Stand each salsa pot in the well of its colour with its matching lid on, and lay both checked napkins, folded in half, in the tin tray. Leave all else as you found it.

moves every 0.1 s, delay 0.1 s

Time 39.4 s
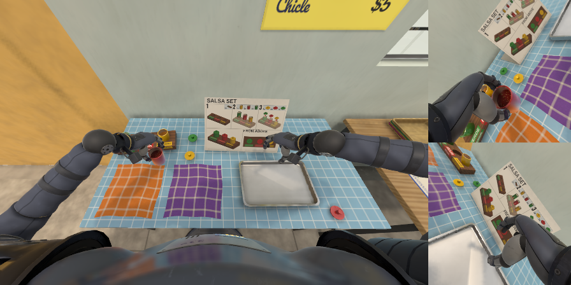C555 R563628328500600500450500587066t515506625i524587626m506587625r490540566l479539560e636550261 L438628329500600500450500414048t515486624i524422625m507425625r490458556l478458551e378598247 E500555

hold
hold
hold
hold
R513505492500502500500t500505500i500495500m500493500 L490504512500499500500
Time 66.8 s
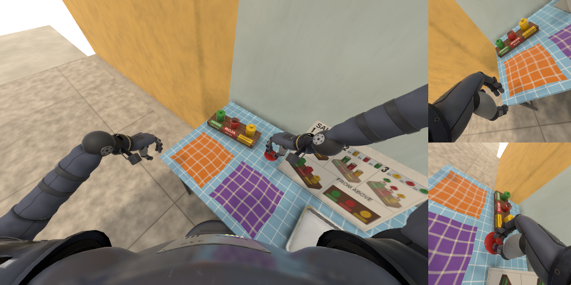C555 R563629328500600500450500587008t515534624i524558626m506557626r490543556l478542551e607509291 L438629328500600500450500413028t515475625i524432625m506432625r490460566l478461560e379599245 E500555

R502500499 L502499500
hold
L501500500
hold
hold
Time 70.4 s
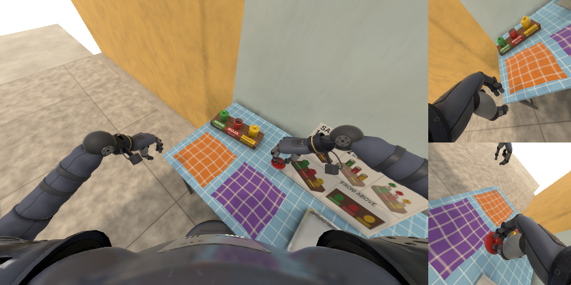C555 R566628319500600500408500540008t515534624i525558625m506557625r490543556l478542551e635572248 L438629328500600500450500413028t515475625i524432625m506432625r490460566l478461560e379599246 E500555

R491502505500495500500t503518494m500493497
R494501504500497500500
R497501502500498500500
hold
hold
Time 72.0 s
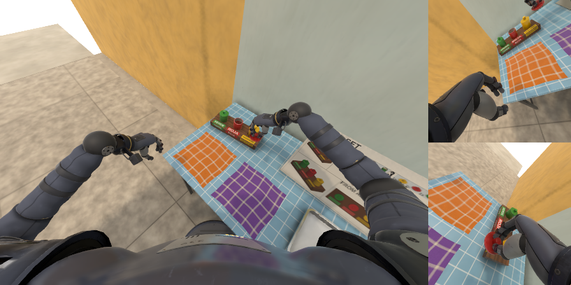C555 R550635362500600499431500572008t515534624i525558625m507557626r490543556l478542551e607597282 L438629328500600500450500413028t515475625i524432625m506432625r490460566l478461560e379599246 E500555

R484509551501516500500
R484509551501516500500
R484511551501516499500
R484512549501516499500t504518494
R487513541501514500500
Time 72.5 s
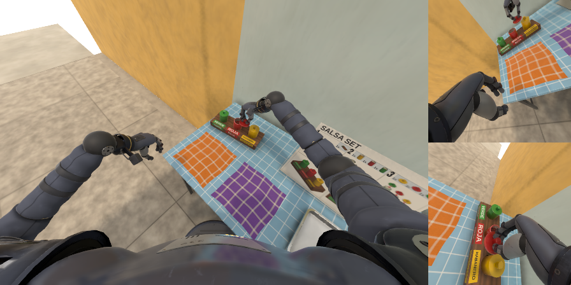C555 R541640390500600499454501589008t515534624i525558625m507557626r490543556l478542551e585597299 L438629328500600500450500413028t515475625i524432625m506432625r490460566l478461560e379599246 E500555

R491513530501511500500
R496509516
R499503505501502500500
hold
hold
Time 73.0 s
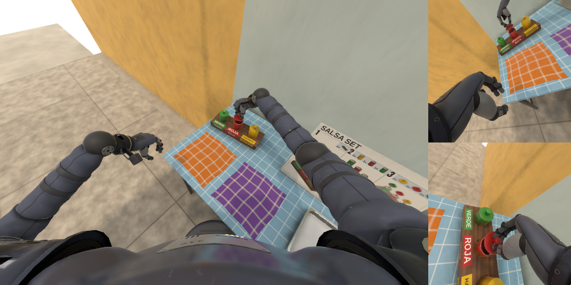C555 R538644401500600500466500594008t516534625i525558625m507557625r490543556l478542551e576595304 L438629328500600500450500413028t515475625i524432625m506432625r490460566l478461560e379599246 E500555

R501506499
R501512499
R501513499
R501510500
R500509500
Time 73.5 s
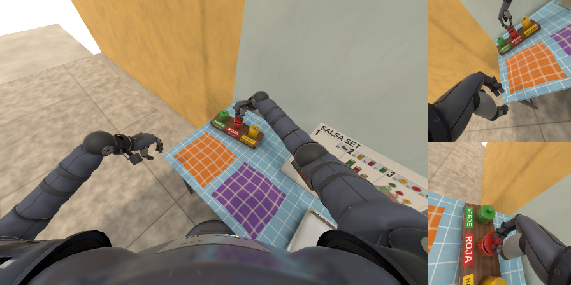C555 R538649400500600500466500594008t516534625i525558625m507557625r490543556l478542551e575596303 L438629328500600500450500413028t515475625i524432625m506432625r490460566l478461560e379599246 E500555

R500507500
R500504500
R500501500
hold
hold
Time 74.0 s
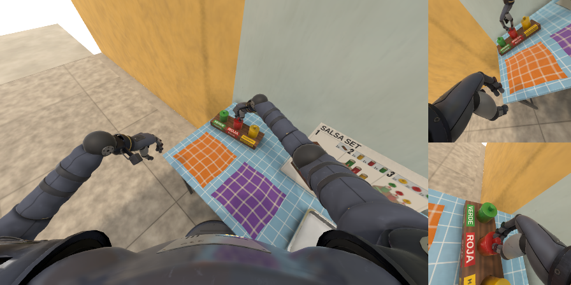C555 R538651400500600500466500594008t516534625i525558625m507557625r490543556l478542551e575596303 L438629328500600500450500413028t515475625i524432625m506432625r490460566l478461560e379599246 E500555

Rt501509497i498494498m500497498 L505502501500495500500
R500499500t501500500i500499500m500499500 L511504503500490500500
R500498500t500498500i500501500m500502500 L516506505500486500500
Rt500498500i500503500m500503500 L518507505500483500500
R501496500t500497500i500504500m500504500 L518507505500482500500
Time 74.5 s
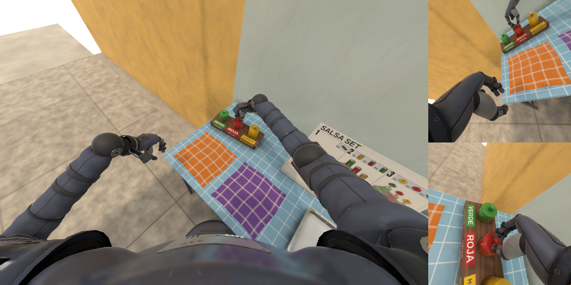C555 R538651400500600500466500594012t517532625i525559626m507558625r490543556l478542551e575596303 L443631330500600500465500406028t515475625i524432625m506432625r490460566l478461560e387607249 E500555

R500493500t499493500i500508500m500510500r500499502l500499501 L518506505500483500500
R500487500t499494500i499507500r500498504l501498505 L518506505500483500500
R500481500r500499503l500499503 L518507505500483500500
R500476500r500499506l501498506 L519507505500482501500
R498475498500499500500m499500500 L519507505500482501500
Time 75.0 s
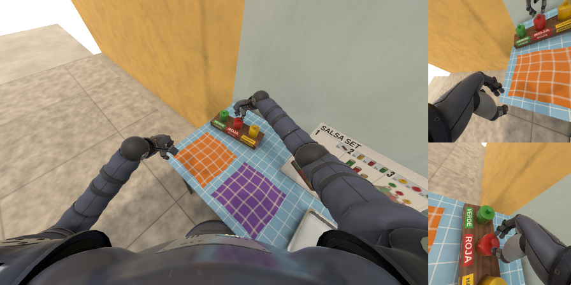C555 R538644400500600500466500594028t516525625i524568626m507568625r490541560l478540554e577595304 L453635332500600500497500400028t515475625i524432625m506432625r490460566l478461560e403619254 E500555

R489480488500494500500t499500500r500499505e511498499 L518507505500483500500
R479487478500489500500r500500502l500500502 L518507505500483500500
R471495471500485500500r500500502 L518507505500483500500
R469501469500484500500 L518506505500483500500
R468505468499484500500 L518507505500483500500
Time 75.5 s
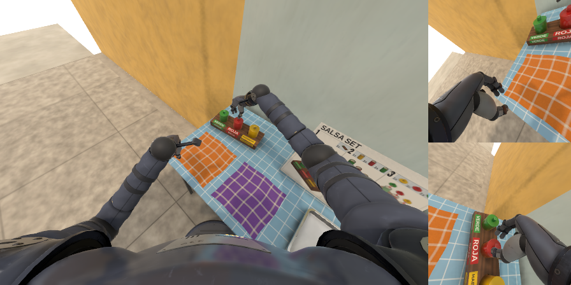C555 R528636391500600501450499587028t515525625i524568626m506568625r490541565l479539559e581597301 L463638335500600500529500404028t515475625i524432625m506432625r490460566l478461560e421625260 E500555

R467506468499484500500 L517507505500483501500
R467506468500484500500 L515506504500485501500
R469508469500484500500 L511504503500489500500
R474506474500487500500 L506502501500494500500
R481505481499491500500
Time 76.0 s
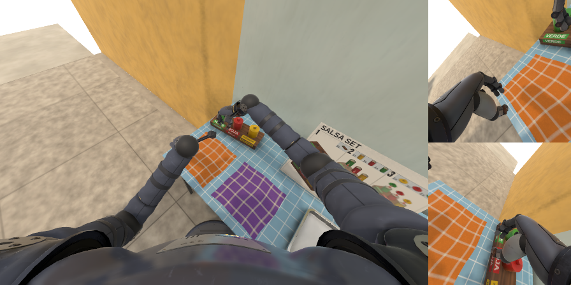C555 R510640373500600501426500567028t515525625i524568626m506568625r490541566l479539559e580601297 L470641337500600500554500416028t515475625i524432625m506432625r490460566l478461560e434627263 E500555

R489502490499495501500 L500500500
hold
hold
R501500500500500500500
Li500499501
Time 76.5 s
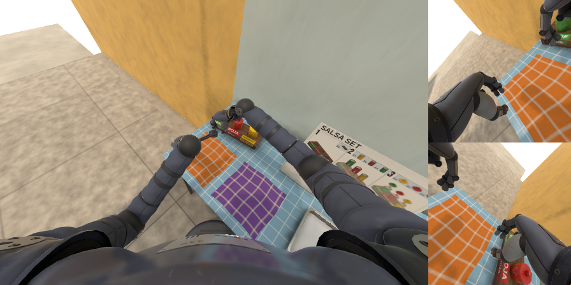C555 R507641370500600500423500564028t515525625i524568626m506568625r490541566l479539559e579602297 L471641337500600500554500416028t515475625i524432625m506432625r490460566l478461560e434627263 E500555

Lt500504501i500494502m500504498
Lt500515502i498482503m499516486
Lt500527501i496475501m499523469
Lt501529498i494472497m500519458
Lt500524496i494479496m501508466
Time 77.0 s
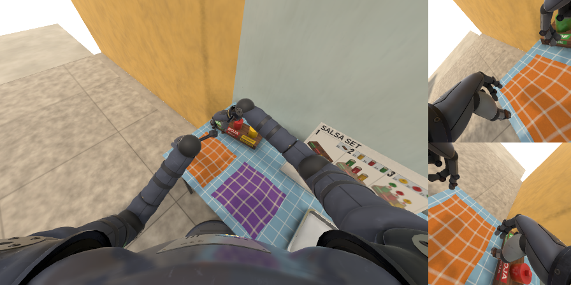C555 R508641370500600500423500564028t515525625i524568626m506568625r490541566l479539559e580602297 L471641337500600500554500416059t515503625i519402626m505456587r490460566l478461560e434627263 E500555

Lt500513497i495488497m501502484
Lm501501494
Lm500500497
hold
Rt500496500i499506501m500496498
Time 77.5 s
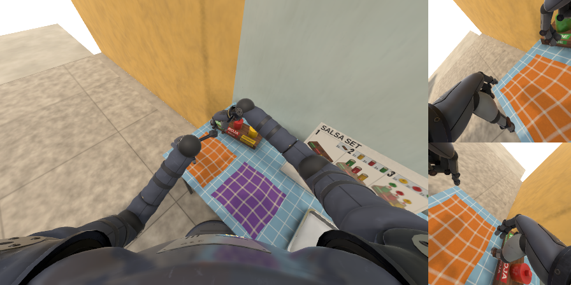C555 R508641370500600500423500564028t515525625i524568626m506568625r490541566l479539559e580602297 L471641337500600500554500416071t515512623i515396624m506457575r490460566l478461560e434627263 E500555

Rt500485502i497518502m499484486 Lm500500499
Rt500473501i495526501m499475467
Rt501472499i495527498m500482461
Rt500477496i494521496m501492466
Rt500487497m501498483
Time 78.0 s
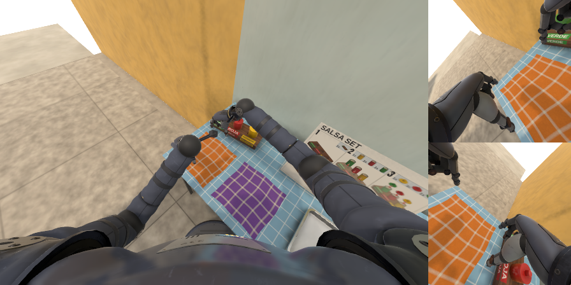C555 R508641370500600500423500564063t515494625i518601625m506544583r490541566l479539559e580602297 L471641337500600500554500416071t515512623i515396624m506457574r490460566l478461560e434627263 E500555

hold
Rm500500496
hold
R500504500t500505502i499489502 L500504500t500495501i500506501
R500517500t500514502i499483502 L500516500t500489501i500512501
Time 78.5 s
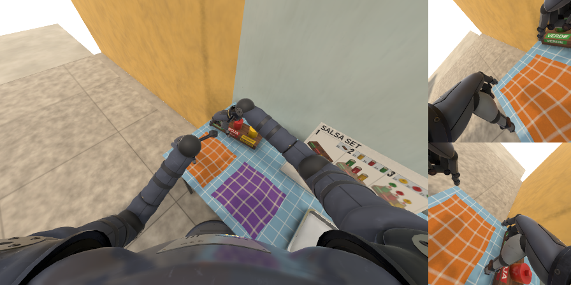C555 R508641370500600500423500564070t515489623i515603624m506543574r490541566l479539559e580602297 L471641337500600500554500416069t515511623i515398625m506457574r490460566l478461560e434627263 E500555

R500531500t500512501i500484501 L500530500t500487501i500512500
R500541500t500511500i500490500 L500541500t500487500i500507499e493503485
R500544500i500496500 L500545500i500503499e493502486
R500539500i500498500 L499539499t500493500i500505500m500500499l500500499e494501490
R500527500t500502498i500499500 L500527499m501500500l501500500e493500496
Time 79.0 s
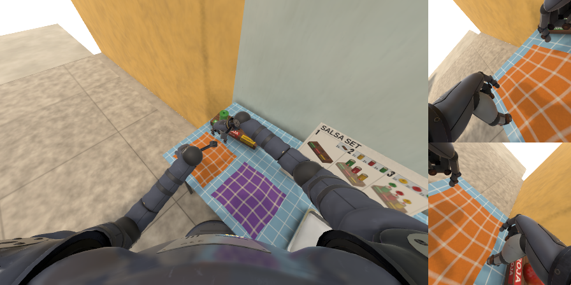C555 R508662370500600500423500564046t515504625i515586626m506543574r490541566l479539559e576607293 L470663337500600499554500416043t515493624i515413625m506457574r490460566l478461559e431628256 E500555

R500514500t500498500i500496500 L500513500t500493500i500507500m500500499r500500499l500500499e494499500
R500504500t500499500i501500500 Lt500499500i500501500m500500501r499500500l501500500
Rt500503500i500499500 Lt500501500r500500501
Rt500511500i500493500m500500498r500500499l500500499 Lr500500501l500500501
Rt501517499i501486499m500500497r500500497l501500497
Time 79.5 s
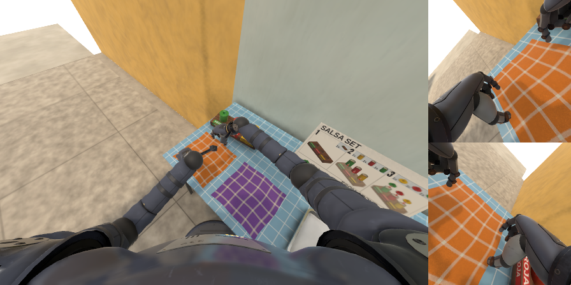C555 R507665370500600500423500564037t515510625i515581626m506543573r490541565l478539559e574608293 L470665337500600500554500416041t515492624i515415625m506457575r490460566l479461560e430628257 E500555

Rt500501500i500502500m500500501r500500501l500500501 L500500500
R499507500500499500500m500500502r500500501 L501507497500499500500
R497517499500497500500l500500502 L503516493500498500500
R497522499500497500500 L503521493500497500500
R498522499 L501522495
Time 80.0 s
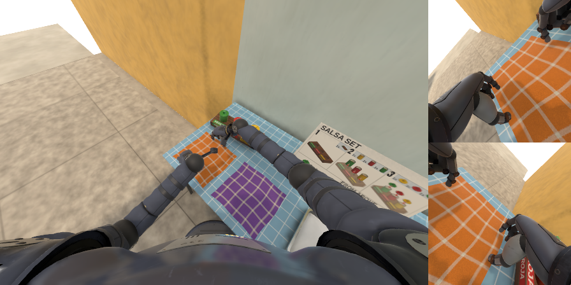C555 R507670370500600500421500562040t515509625i515585626m506543574r490540566l479539560e572609293 L471670335500600500556500417041t515492624i515415625m506457575r490460566l478461560e431629254 E500555

R499517500 L501518498
R499511500 L501511499
R499506500 L500505500
L500503499
hold
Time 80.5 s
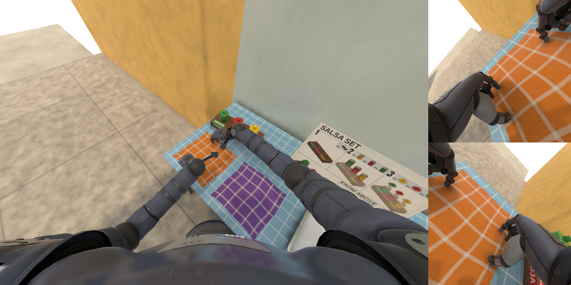C555 R506675370500600500421500561041t515508625i515585626m506543574r490540566l479539560e569610293 L471675335500600500556500417041t515492624i515415625m506457575r490460566l478461560e432629253 E500555

R501502500 L500503500500500500500
Rt501502500i500499500 Lt500498500i500502500
Rt500505500i500496500 Lt500495500i500505500
R501501500 L500501500
Ri500496500 Li500505500
Ri500495500 Lt500495500i500505500
Rt500504500i500495500 Li500505500
Rt500499500i500495500 Li500505500
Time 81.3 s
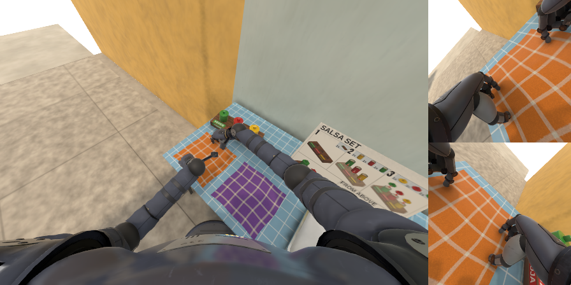C555 R506675370500600500421500561036t515510624i515580626m506543574r490540566l479539560e570610293 L472675335500600500556500417036t514489624i515419625m506457575r490460566l478461560e432629253 E500555

R500501500i500495500 Lt500496500i500505500
Ri500494500 Lt500496500i500505500
Ri500494500 Lt501495500
Ri500494500 Li501505500
Ri500493500 L500501499t501495500i501505500
Ri500492499 Li500505500
Ri500492499 Lt500495500i500505500
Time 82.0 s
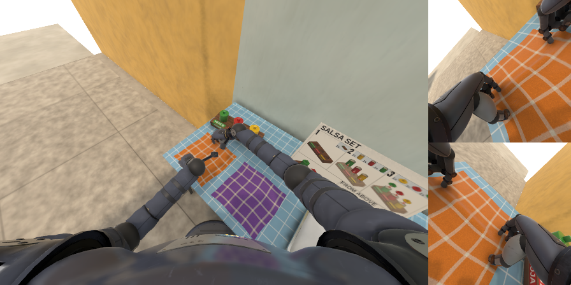C555 R506675370499600500421499561034t515509625i515573626m506543574r490540566l479539560e570610293 L472675335500600500556501417029t515484624i515424626m506457575r490460566l478461560e432629253 E500555

Ri500492499 Li500506500
Ri500494500 Lt500495500
Ri500494500 Lt500495500i500507500
Ri501493500 Li500507499
Ri501492499 Lt500495500i500508499
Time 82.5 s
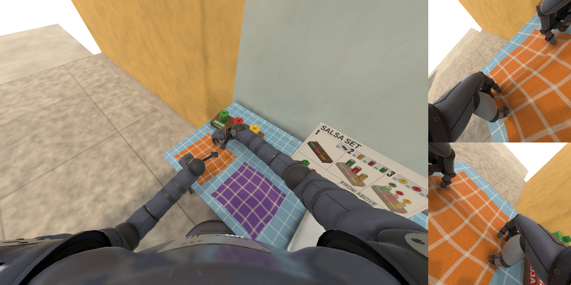C555 R506675370499600500421499561031t515509625i515567626m506543574r490540566l479539560e570610293 L472675335500600501556501417020t515478625i515429626m506457575r490460566l478461560e432629253 E500555

Ri501491499 Lt500495500i500508499
Ri501491499 Li500505500
Lt500495500i500504500
Ri501493500 Lt500494499i500505500
Ri501493500 Lt500493500i500505500
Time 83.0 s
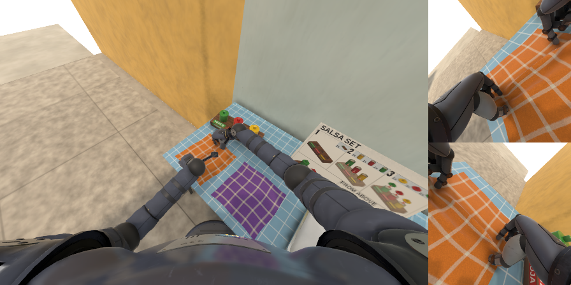C555 R506675370499600500421499562027t515509625i516559626m506543574r490540566l479539560e570610293 L472675335500600500556500417014t515476625i515437625m506457575r490460566l478461560e432629253 E500555

Ri501492499 Li500505500
Ri501490498 Lt500493500i501506500
Rt501506500i501493498 Lt500498499i501506500
Rt501514499i502488496m500500498r500500499l500500498 Li501506500
Rt501523497i503483492m500500497r500500497l501500497 Li500506500
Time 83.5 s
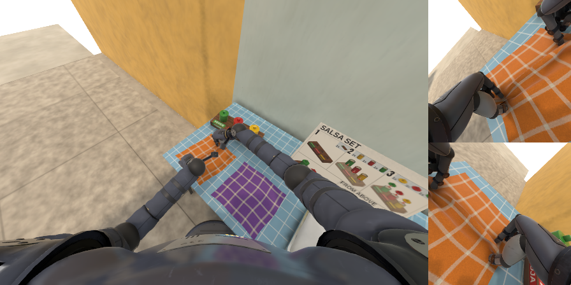C555 R507675370500600500421500562015t515513624i518543623m506543573r490540565l479539559e570610293 L472675335500600500556500417006t515472625i516445626m506457575r490460566l478461560e432629253 E500555

Rt502527496i504483491m500500497 Li501506499
Rt502522496i503487493m500500497r500500497l501501497 Li501506499
Rt501517496i501492496m500500497r500500497 Li501506498
Rt502518496m500500497l500500498 Lt500493499i501507498m500500499r500500499l501500499
R499500501i502492495m500500497r500500497l500500498 Lt501483496i502513495m500500497r500500497l501500497
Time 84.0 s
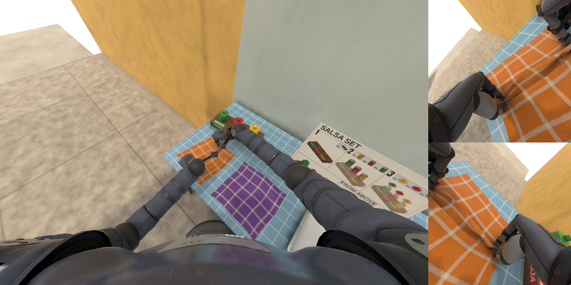C555 R507675370500600500421500562001t515524624i519536620m506543569r490540561l479540555e570610293 L471675335500600500556500417000t515470624i518455624m506457575r490460566l479461560e432629253 E500555

Rt502519495m500500497l500500498 Lt502477493i503516492
Rt502520495m500500497r500501497l500501498 Lt502478493i503517491m500500497r500500497l501500497
Rm500500497l500501498 Lt502478493i504518491m500500497r500500497l501500497
R500499500m501500497r499501498 L499499501m500500497r500500497
R500493500m500501498r499501498l500501499 L499493501m500500497r500500497l500500498e493498506
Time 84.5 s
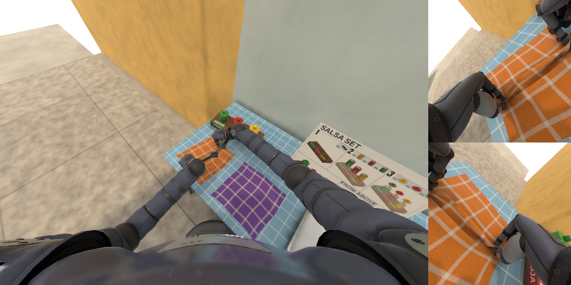C555 R506675370500600500421500561000t515526624i519539621m506544564r490541557l479541552e570610293 L472675335500600500556500417000t515466624i517453624m506456570r490460561l479461555e432629253 E500555

R500485500l500501499 L500486501i504520490m500500497r500500497l500500498e492497508
R499475500m500501499r500501499 L500477500t502479493m500500497l500500498e496498507
R499470500r500501499 L500470500m500500497r500499497l500499498e499499506
R500469500 L500469500m500500497e500499506
R500472500 L500473500l500499499e501498506
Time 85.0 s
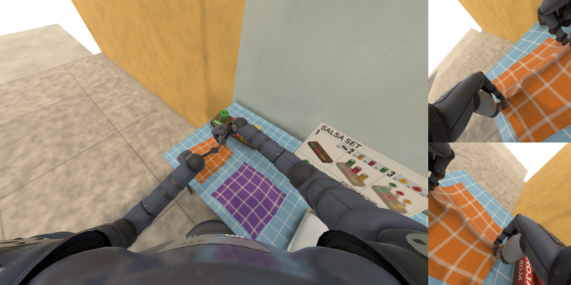C555 R506663370500600500421500562000t515526624i519539621m506545563r490542556l478542551e574608294 L471662335500600500556500417000t515466624i517452625m506456565r490460557l479460552e430628257 E500555

R500483500r500501500 L500484500m500499498r500499499l500499499
Ll500499499
R500500500 Lm500499499r499499499l500499499
Lr499498499
Ll500499500
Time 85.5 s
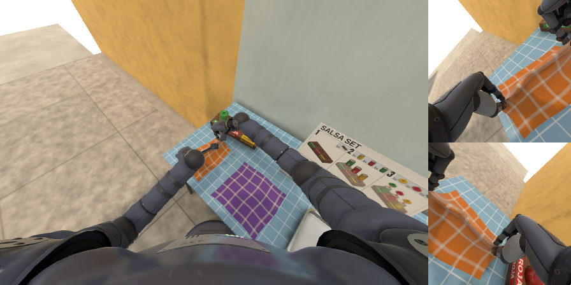C555 R506658370500600500421500562000t515526624i519539621m506545563r490543556l478542551e575607294 L472659335500600500556500417000t515466624i517452625m506455563r490458556l478459551e430628257 E500555

hold
R500496500 L500497500
R500486500 L500486500
R501476499 L500476500
R503470497500502500500 L499470501500503500500
R506471493500506500500 L498471501500507500500
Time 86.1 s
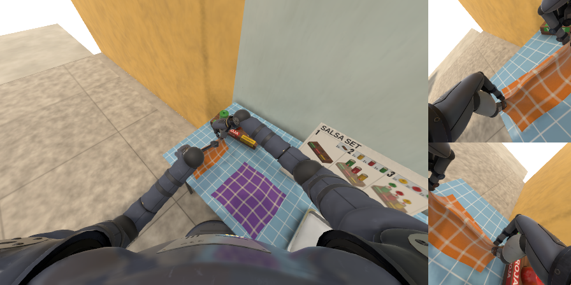C555 R507651369500600500421500562000t515526624i519539621m506545563r490543556l478542551e578605295 L472652335500600500556500417000t515466624i517452625m506455563r490457556l478458551e430627260 E500555

R510478486500511500500 L498477501500511500500
R513484480500514500500 L499484499500514500500
R515487477500516500500 L500487498500515500500e482495505
R515488476499516500500e518505484 L500488498500515500500
R515490475499515500500 L501489499500516500500
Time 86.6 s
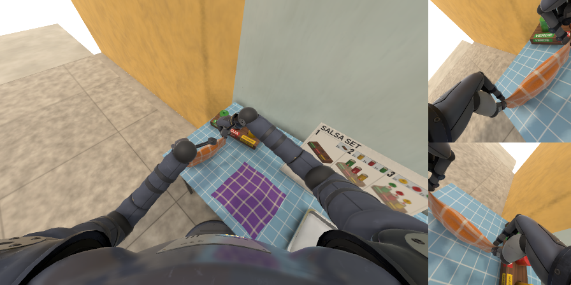C555 R513641360499600501438499578000t515526624i519539621m506545563r490543556l478542551e587607288 L471641335500600500536500407000t515466624i517452625m506455563r490457556l478458551e423625263 E500555

R514490475500515500500 L502490499500516500500
R513491474500515500500 L504490499500515500500
R513490474499515499500 L504489499500515500500
R512491474499515499500 L505490499500516499500
R511491474500516500500 L505491499499515499500
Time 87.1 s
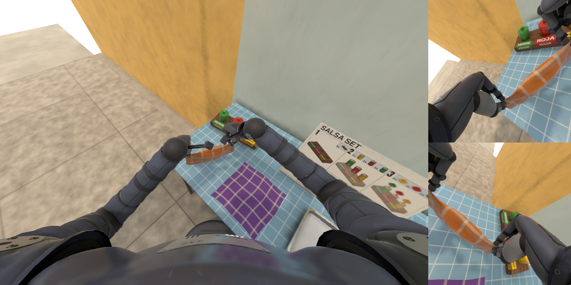C555 R520635347500600501462499593000t515527624i519539621m506545563r490543556l478542551e593611278 L473635334500600501507501400000t515466624i517452624m506455563r490457556l478458551e416622265 E500555

R510491473500515500500 L506491499500515500500
R509492475499514500500 L506491499500514500500
R507494481499511500500 L506494499500511500500
R504496487499507500500 L504496499500507500500
R502499494499503499500 L502498500500504500500
